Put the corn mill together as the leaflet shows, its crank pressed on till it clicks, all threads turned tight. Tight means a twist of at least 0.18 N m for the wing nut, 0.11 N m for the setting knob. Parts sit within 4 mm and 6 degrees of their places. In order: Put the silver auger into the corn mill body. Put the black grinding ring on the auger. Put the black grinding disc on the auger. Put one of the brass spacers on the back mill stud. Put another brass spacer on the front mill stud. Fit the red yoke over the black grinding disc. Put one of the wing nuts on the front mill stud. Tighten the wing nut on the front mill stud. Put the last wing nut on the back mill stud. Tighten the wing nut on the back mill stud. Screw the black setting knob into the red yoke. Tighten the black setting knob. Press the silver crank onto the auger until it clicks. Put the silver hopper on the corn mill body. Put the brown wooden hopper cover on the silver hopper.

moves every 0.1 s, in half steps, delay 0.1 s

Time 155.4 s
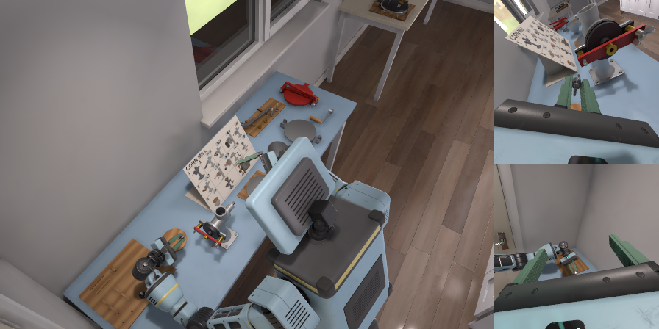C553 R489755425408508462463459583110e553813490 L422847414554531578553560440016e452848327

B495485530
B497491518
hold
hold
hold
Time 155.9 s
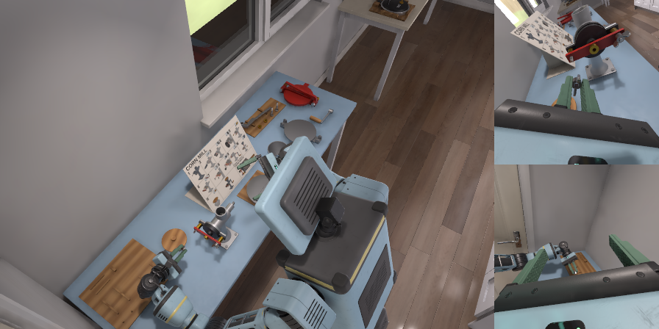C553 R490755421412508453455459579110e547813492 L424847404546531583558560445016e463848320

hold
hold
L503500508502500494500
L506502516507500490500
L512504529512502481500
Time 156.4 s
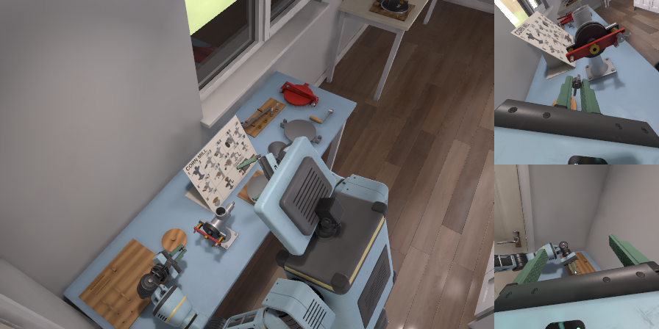C553 R490755421412508454455459579110e547813492 L424847404547530583559559445016e463848321

L517504538515504474500
L519506541518504473500
L518506538517504475500
L514504528513504480500
L509502519511504485500
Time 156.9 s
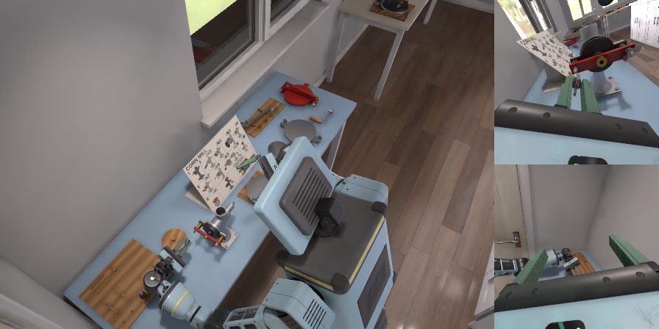C553 R490755421412508454455459579110e547813492 L428848413554508584570553451016e466852330

L505502509
hold
hold
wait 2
L501500503
L503500503
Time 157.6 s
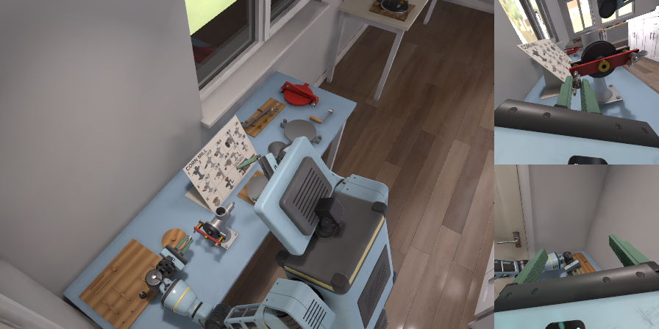C553 R490755421412508454455459579110e547813492 L429849416555500583572550452016e467853333

L504498506500502500500
L505498509
L505498509501502498500
L505500509
L507500509
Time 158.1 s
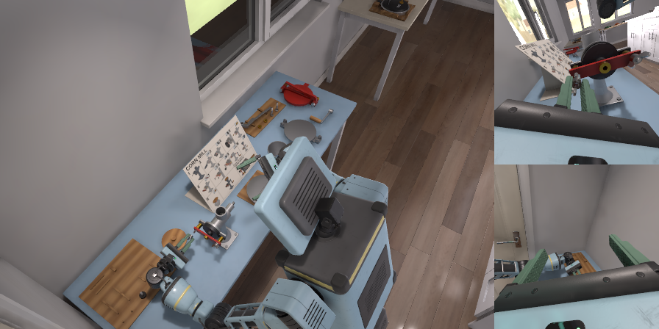C553 R490755421412508454455459579110e547813492 L430848418556500583572550451016e467853334

L507500509
L507500509
L505500509
L505500509
L505498509
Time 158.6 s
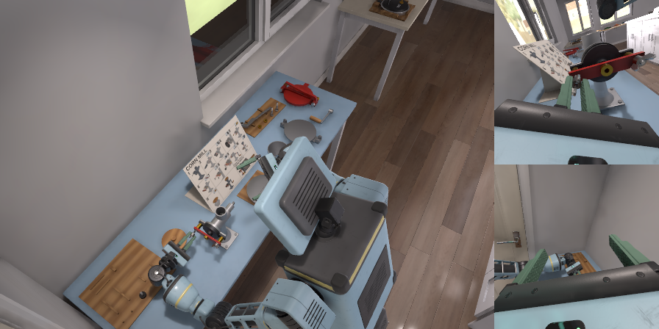C553 R490755421412508454455459579110e547813492 L432849420556499583572550451016e467853335

L505498509
L505500509
L507500509
L507500509
L505500509
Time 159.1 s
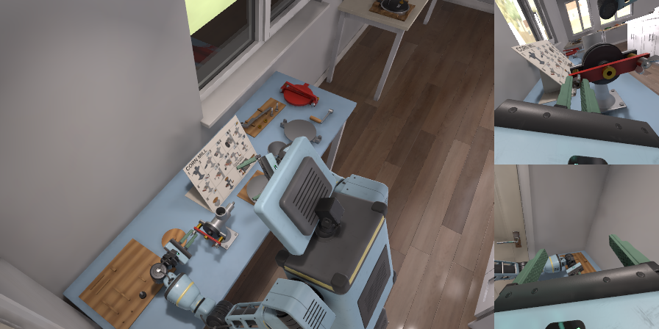C553 R490755421412508454455459579110e547813492 L433848422556499583572550451016e468854336

L500500500
hold
hold
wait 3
L500500500502502501500
L502500501505502504500
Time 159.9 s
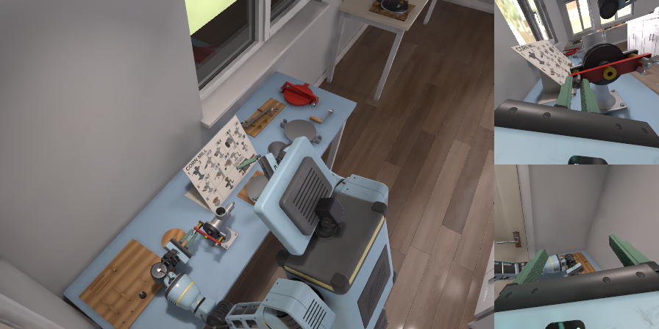C553 R490755421412508454455459579110e547813492 L434848423556499583572550451016e468854336

L502500501519502528500
L502500501534502552500
L502500501543502562500
L502500501544502565500
L502500501544500565500
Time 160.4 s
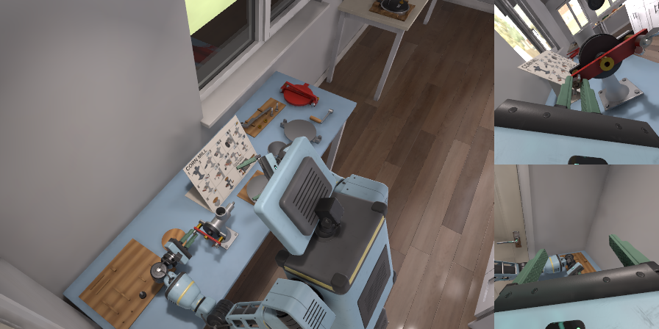C553 R490755421412508454455459579110e547813492 L434848423557499582551578465016e468854337

L502500501542500559500
L502500501527502538500
hold
hold
L502498501500500500500
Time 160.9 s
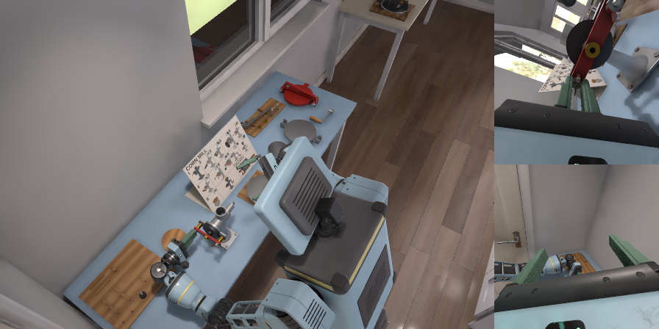C553 R490755421412508454455459579110e547813492 L434849423557499582515599491016e469855339

hold
hold
L502500501500500500524
hold
hold
hold
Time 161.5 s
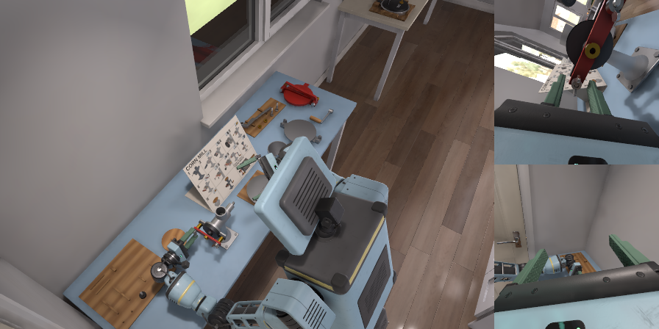C553 R490755421412508454455459579110e547813492 L434848423557499582514599491040e469855338

L498498499499500497500
L496494500495498491500
L492490503491496485500
L480492511488496482500
L468494519489498480500
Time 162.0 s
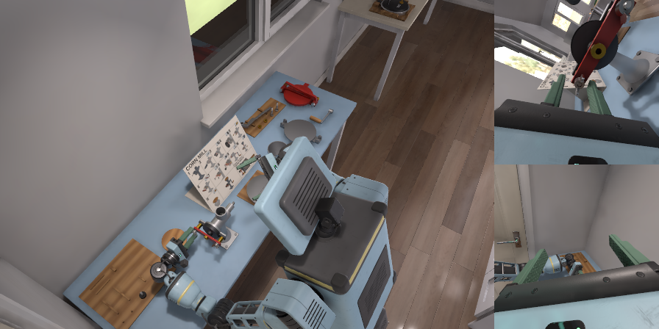C553 R490755421412508454455459579110e547813492 L433847423556499583522597487040e469855338

L467490521488500482500
L476482516486500481500
L489472506486500481500
L501466498488500482500
L515468489488500482500
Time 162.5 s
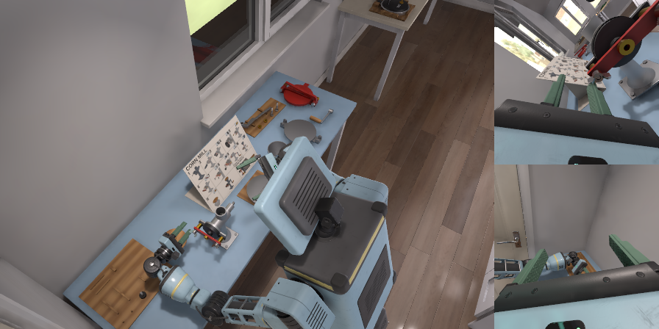C553 R490755421412508454455459579110e547813492 L427843427556499583539589476040e464847343

L525478482489500480500
L530490480489500480500
L529502482486500481500e520530478
L521518487486500481500e519524486
L511530494489500480500
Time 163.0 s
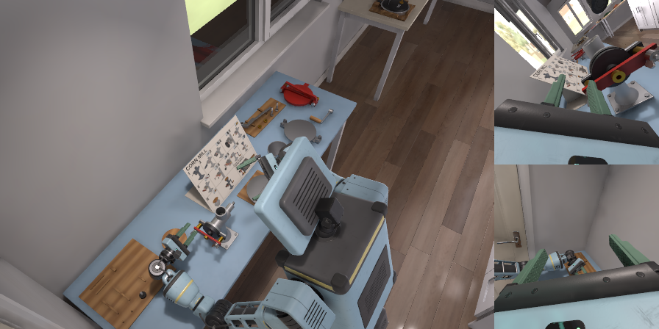C553 R490755421412508453455459579110e547813492 L433839423555499583552579467039e467853337

L500540500489502480500
L491544507486502481500
L476536516486500481500
L467530521486500481500
L467514521488500482500
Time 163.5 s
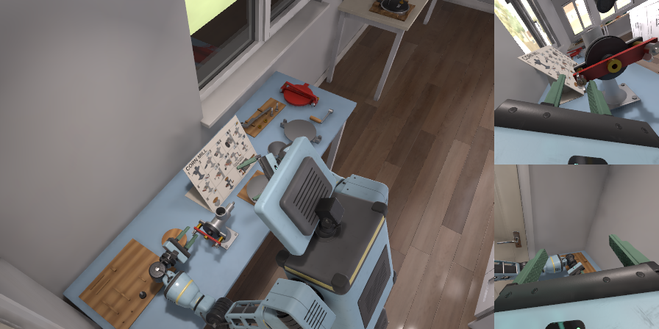C553 R490755421412508454455459579110e547813492 L432848424555498583565564458040e467853339

L471498518487500484500
L478484515487500484500
L485470509488498482500
L497464501486498481500
L508464492486500481500
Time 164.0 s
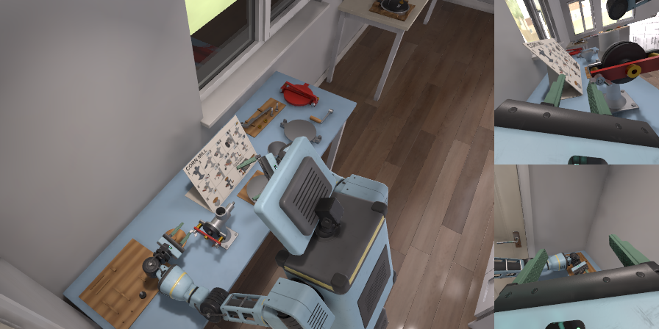C553 R490755421412508454455459579110e547813492 L425846428556498583575545451040e462845345

L519470486489500480500
L524484484489500480500
L527504483488500482500
L524516484488500482500
L518532488489500480500
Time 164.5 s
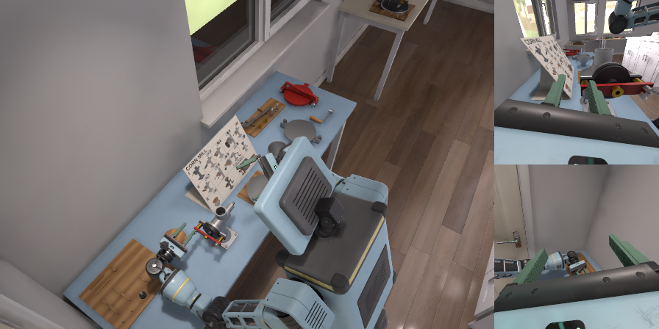C553 R490755421412508453455459579110e547813492 L430842425555499583581525447039e465850339

L511544494487502479500
L499548502486502481500
L488546508486500481500
L479532513488500482500
L475518518488500482500
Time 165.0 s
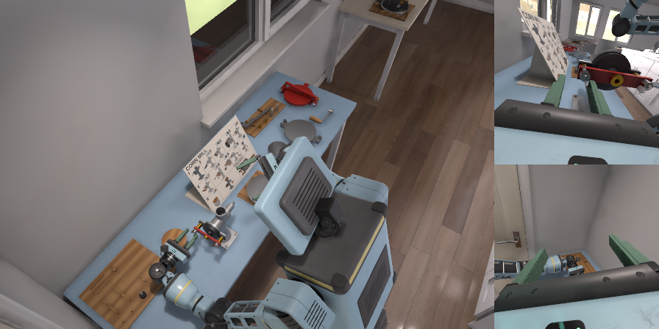C553 R490755421412508454455459579110e547813492 L430853425555498583583503445040e466852338

L475502518487500484500
L473486517486500483500
L480472511486500481500
L491464507486498481500
L503464499488498482500
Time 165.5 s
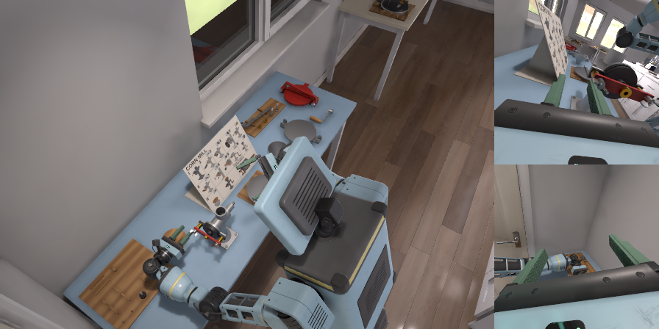C553 R490755421412508454455459579110e547813492 L425851428556499583582483445040e462843346

L513468490489500480500
L522484485489500480500
L528498481488500482500
L530516480488500482500
L529530482489500480500
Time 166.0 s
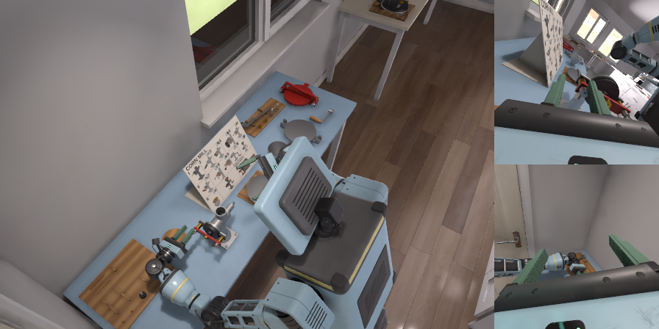C553 R490755421412508453455459579110e547813492 L429846426555499583578465448039e463848339

L521540487487500479500
L512546492486502481500
L500542500488502482500
L490534509488500482500
L478518515488500482500
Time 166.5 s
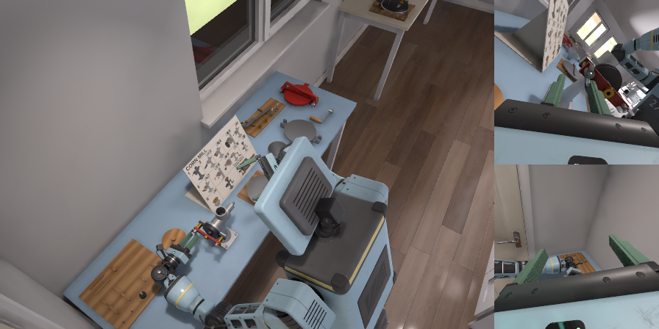C553 R490755421412508454455459579110e547813492 L433856423556498583568444453040e467853335

L472504519486500481500
L471488518486500481500
L474476515486500481500
L485468511488498482500
L497466503488498482500
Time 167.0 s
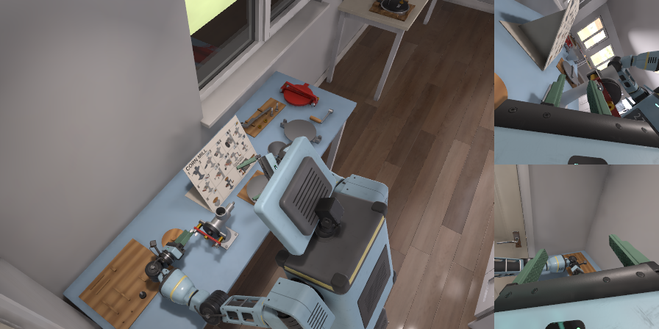C553 R490755421412508454455459579110e547813492 L426854428556498583557428460040e462845343

L510474491486500481500
L522478485488500482500
L530492480488500482500e521536461
L539506475489500480500
L541520474489500480500
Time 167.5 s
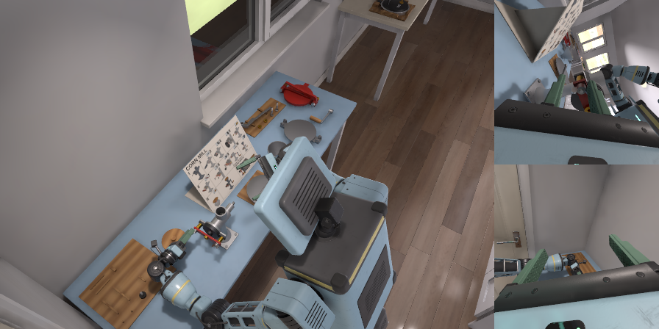C553 R490755421412508453455459579110e547813492 L430849425555499583545416469039e464849337

L537524475489502480500
L510502491488502482500
L485474511488500482500
L484474517
L497492512497500497500
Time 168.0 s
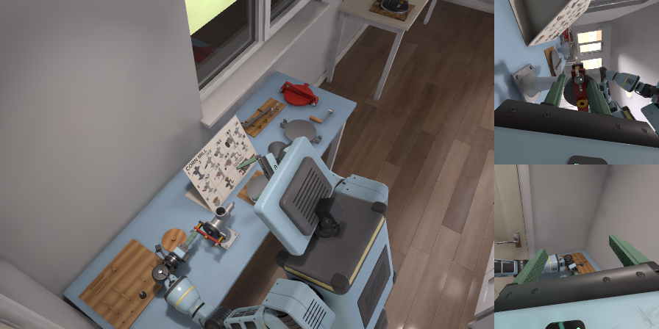C553 R490755421412508454455459579110e547813492 L435850422555498583529407479040e467853331

hold
hold
hold
hold
L500500500500500500460
hold
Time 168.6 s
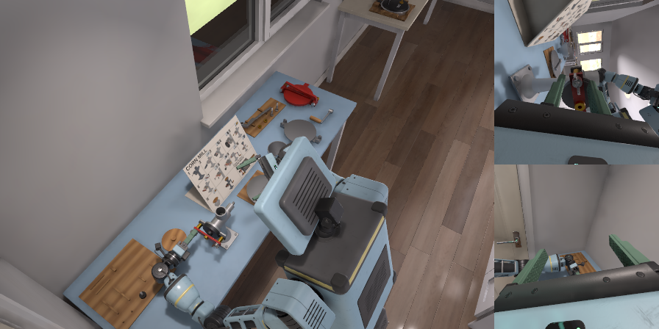C553 R490755421412508454455459579110e547813492 L434849423555499583528406480040e466852332

hold
hold
hold
hold
L499500502513500521500
L499500502537500555500
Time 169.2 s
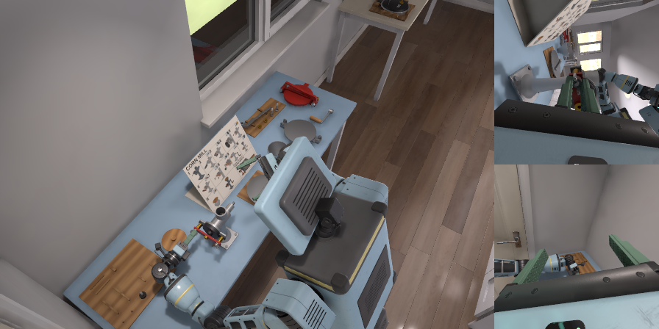C553 R490755421412508454455459579110e547813492 L434849423555498583528406480015e466852332

L499500502553500579500
L499500502560500589500
L499498502561500591500
L499498502561500591500
L500498500559500591500
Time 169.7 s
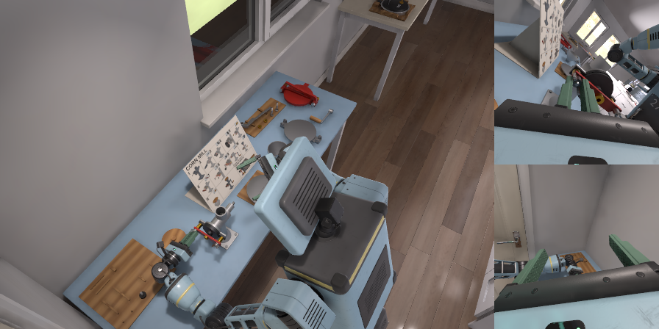C553 R490755421412508454455459579110e547813492 L434849423555499583576460449015e467854334

L500498500560500589500
L500498500560500589500
L502498501561500591500e510506517
L502498501561500591500
L502498501560500589500
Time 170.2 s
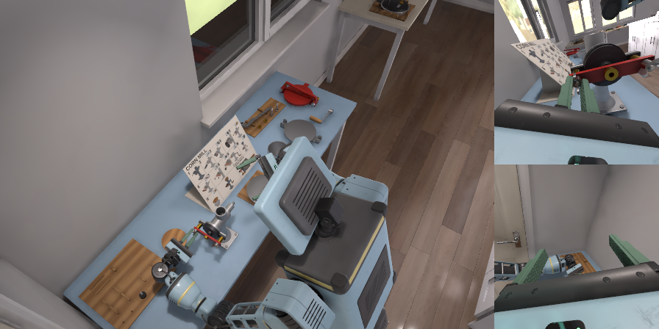C553 R490755421412508454455459579110e547813492 L434849424555499583570556455015e469855337

L502498501560500589500
L503498499561502591500
L503498499547502572500
L500500500480500470500
hold
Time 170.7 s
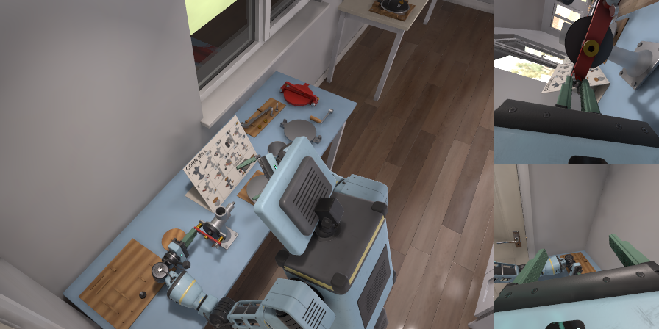C553 R490755421412508454455459579110e547813492 L434849424555499583506600498015e470856339

hold
hold
hold
L500500500507500509500
L500500500516500524500
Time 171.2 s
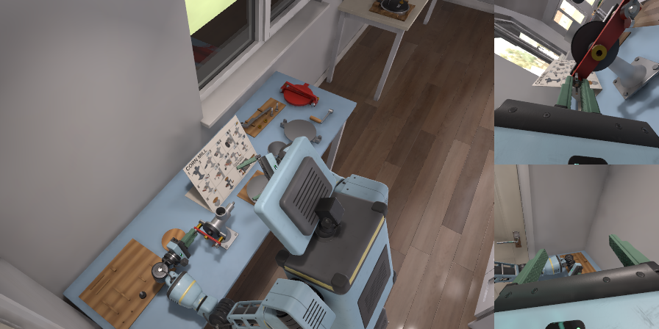C553 R490755421412508454455459579110e547813492 L434849424555499583529594483015e470855339

L500500500520500530500
L500500500520500530500
L500500500513500521500
hold
hold
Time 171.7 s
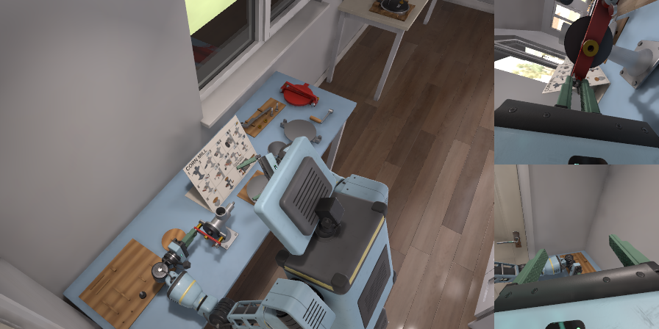C553 R490755421412508454455459579110e547813492 L434849424555498583509600496015e470856339

L500500500501500503531
hold
hold
hold
hold
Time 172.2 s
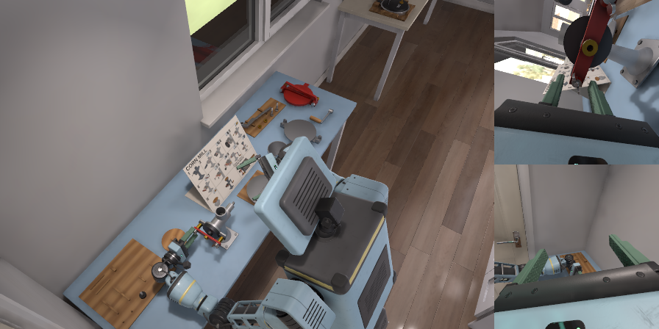C553 R490755421412508454455459579110e547813492 L434849424555499583507600497043e470856339

hold
R498500514502498496460 L494500493
R497502533502496490460 L490500483
R486508557503496482460 L483496469501498498500
R475514574504498476460 L482492462499494493500
R459522580503500473460 L490478463497488486500
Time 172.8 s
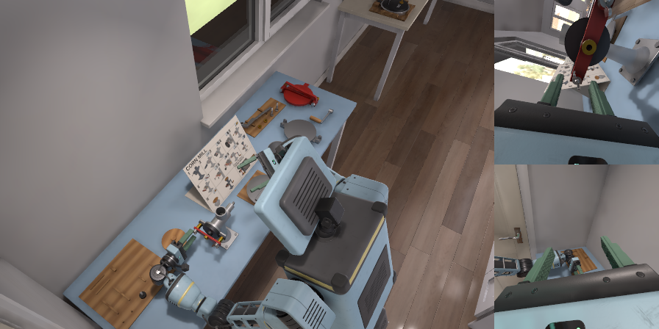C553 R489756428414515452450462578076e550812495 L432848420555498584507600497046e469855337

R447528577501504472468 L504464469498484480500e530532465
R442536569498508473500 L517458477498480475500
R443538558497510477500 L522454485497478472500
R453534543498508484500 L521454487496478470500
R469524526499506491500 L519454486496478470500
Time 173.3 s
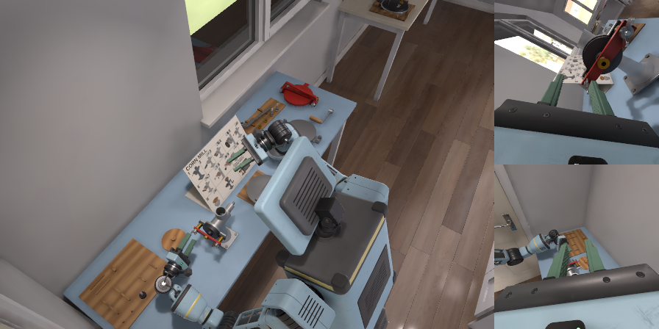C553 R476764448418535455445475580029e553810497 L433839413540492591527596496046e477863327

R484512513500504496500 L517458486497478471500
L516460487498478469500
L514462488498478469500
L511464489496478470500
L510466491496478470500
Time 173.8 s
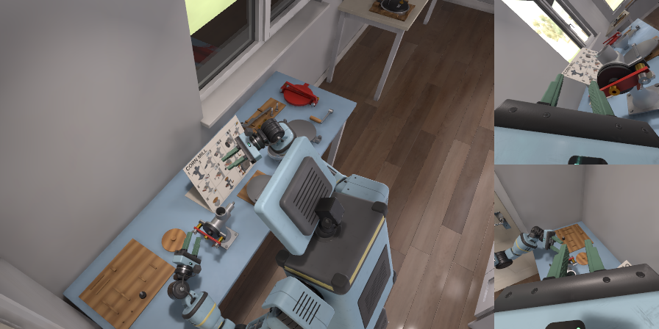C553 R471767451418538457446478581029e553810497 L438829409520488597551586500046e486869317

L508468491497476471500
L508472491497476471500
L507474490496478470500
L506476492496478470500
L503478493496478470500
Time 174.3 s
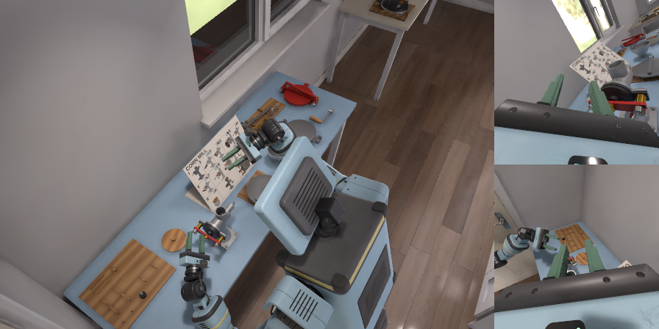C553 R471767451418538457447478582029e553810497 L440820407494491599573568511046e490869308

L505482493496478470500
L505484493496478470500
L503486493497478471500
L501490494497478471500
L501494494496478470500
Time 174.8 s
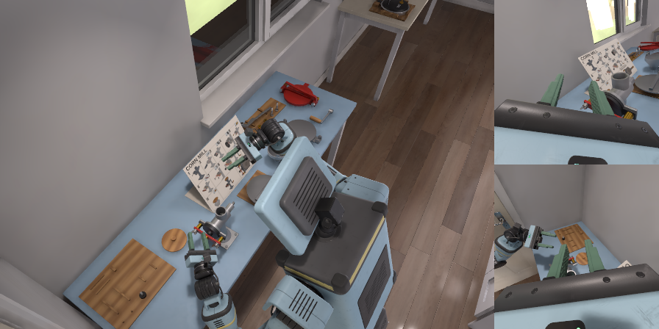C553 R471767451418538457447478582029e553810497 L441815405472499596585547525046e491870309

L501494494496478470500
L501496494496478470500
L501500494495478472500
L501504494495478472500
L502504496496480474500
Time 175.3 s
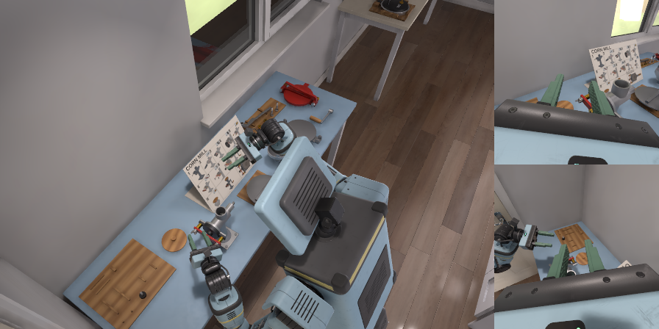C553 R471767451418538457447478582029e553810497 L442815403455513588588524541046e491872320

L502504496496484479500
L501504498497490486500
hold
L500500500
hold
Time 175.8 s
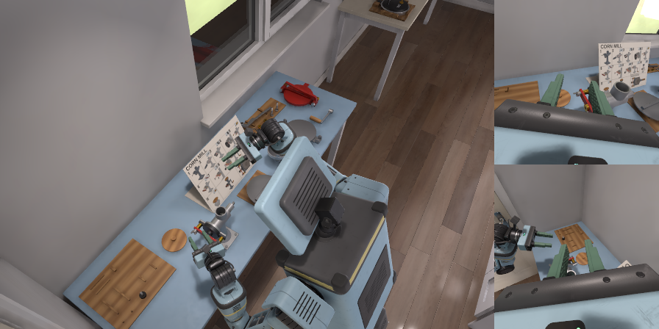C553 R471767451418538457447478582029e553810497 L442816402448524582585511551046e490871327

hold
L500500500500498500500 B501500503
B503501512
B505502525
B508503538
B511503550
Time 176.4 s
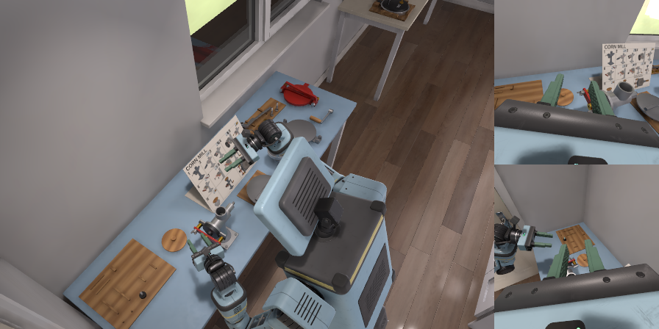C553 R469767449419538455445478580029e547810497 L441815399445524580583511554046e490871325

B513504560
B514505568
B516506573
B516506576
B516506577
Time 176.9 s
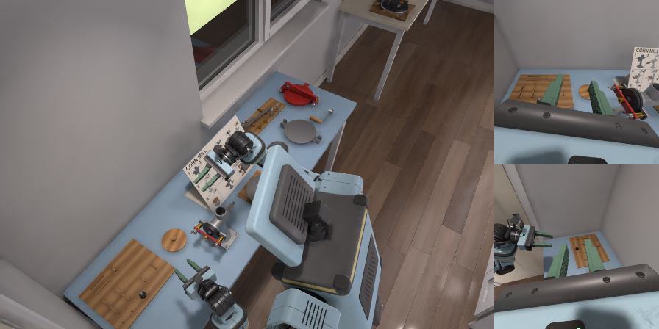C553 R446767423432538437427478565029e513810488 L430816368428524565568511572046e496871308

B516506575
B515506570
B514505563
B512504555
B509503545
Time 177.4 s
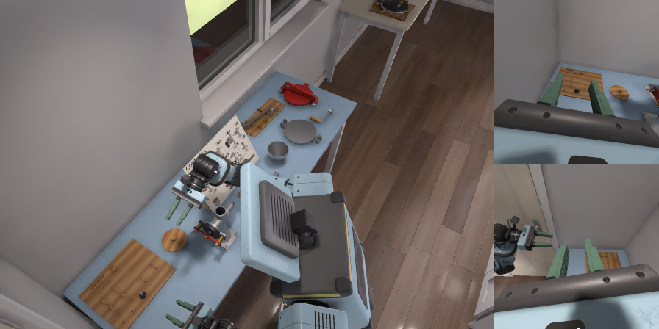C553 R428767388452539421413478543029e475810469 L428816330413524543547511588046e507871291

B506502533
B504501519
hold
hold
hold
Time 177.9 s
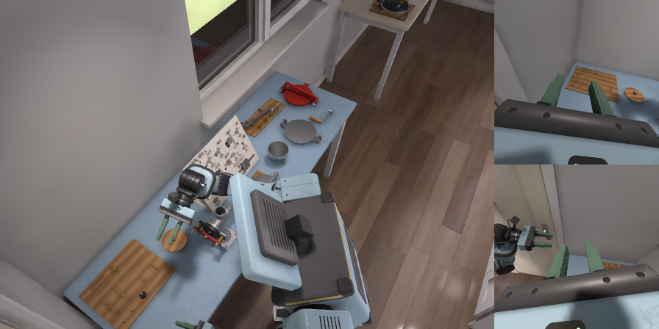C553 R424767373460539417408478533029e462810459 L430816316409524534537511592046e512871285

hold
hold
hold
hold
hold
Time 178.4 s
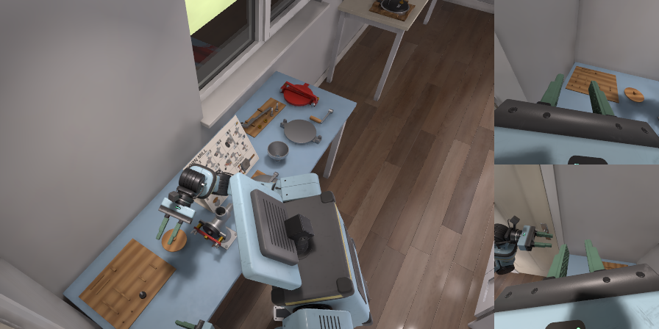C553 R424767373460538417409478534029e462810459 L430816316409524534537511592046e512871285

Re504486517
R501500498e511468541
Re516454555
Re518450554
Re520450550
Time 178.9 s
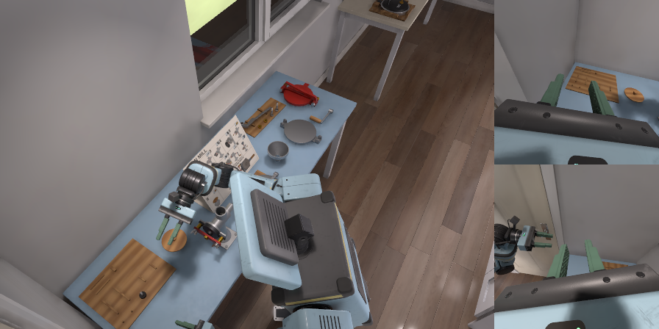C553 R424767373460538417409478534029e464804466 L430816316409524534537511592046e512871285

Re521450544
Re522450540
R502500501e524444534
Re524448530
R503500499500498500500e526444526
